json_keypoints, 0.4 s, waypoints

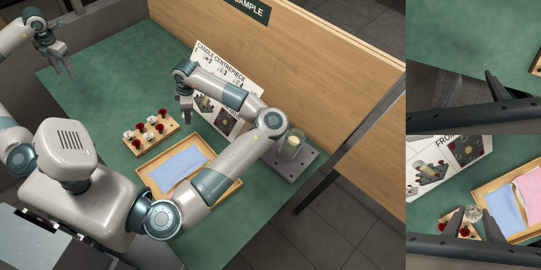R 526 -96 172, 1 0 -100, -90 -43 -1, 46. L 487 472 238, 0 0 -100, 0 -100 0, 61. Base. Camera -76 -408 1078, 50 20 -84, 39 -92 1
{"right": {"points": [525.2, -96.0, 291.5, 555.6, -81.4, 171.8, 496.5, -109.9, 171.2]}, "left": {"points": [487.3, 472.4, 358.3, 487.3, 431.8, 238.3, 487.2, 512.9, 238.3]}, "base": [0.0, 0.0, 0.000]}

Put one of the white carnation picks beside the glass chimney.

{"right": {"points": [507.9, -257.7, 297.8, 533.6, -240.0, 177.7, 481.7, -275.6, 177.9]}, "left": {"points": [487.4, 472.1, 358.2, 487.5, 431.6, 238.2, 487.3, 512.8, 238.3]}, "base": [0.1, 0.0, 0.000]}
